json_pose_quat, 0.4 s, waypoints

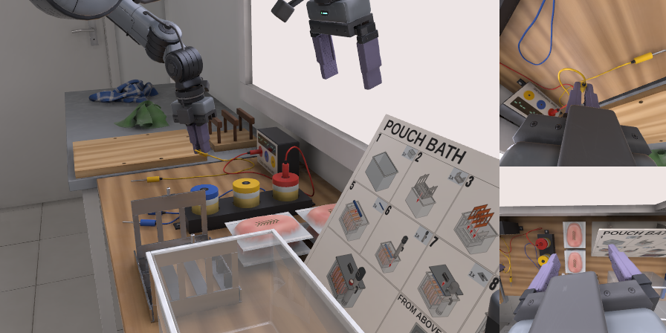R 305 -234 1128, 28 0 -96, 0 -100 0, 94. L 242 226 887, 15 -3 -99, -53 84 -10, 11. Base. Camera -232 -859 1274, 46 82 -35, 87 -50 -2
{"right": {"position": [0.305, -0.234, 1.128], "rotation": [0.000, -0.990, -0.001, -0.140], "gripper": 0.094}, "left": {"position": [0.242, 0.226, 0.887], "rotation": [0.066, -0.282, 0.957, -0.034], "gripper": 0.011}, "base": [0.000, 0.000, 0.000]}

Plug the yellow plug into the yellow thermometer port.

{"right": {"position": [0.305, -0.235, 1.128]}, "left": {"position": [0.284, 0.185, 0.881], "rotation": [0.244, 0.038, 0.968, -0.037], "gripper": 0.000}}
